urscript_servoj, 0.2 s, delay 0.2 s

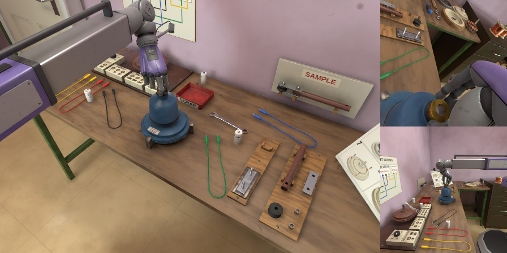R joints -6 90 256 -28 -114 129, 730 -14 200, 2 0 -100, -62 -79 -1, 30, tips 15 24 123, 23 69 123, 7 69 124, -9 32 79, -18 32 70. Torso joints 700. Camera 220 -477 696, 59 41 -70, 56 -83 -1
servoj([-0.1116, 1.5734, 0.256, -0.4926, -1.9881, 2.2479])
rq_move(173)
set_thumb([0.015, 0.024, 0.123])
set_index([0.023, 0.069, 0.123])
set_middle([0.007, 0.069, 0.124])
set_ring([-0.009, 0.032, 0.079])
set_little([-0.018, 0.032, 0.070])
set_torso([0.700])

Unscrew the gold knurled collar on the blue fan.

rq_move(224)
set_thumb([0.018, 0.053, 0.112])
set_index([0.022, 0.057, 0.120])
set_middle([0.006, 0.055, 0.118])
set_ring([-0.009, 0.031, 0.075])
set_little([-0.017, 0.031, 0.066])
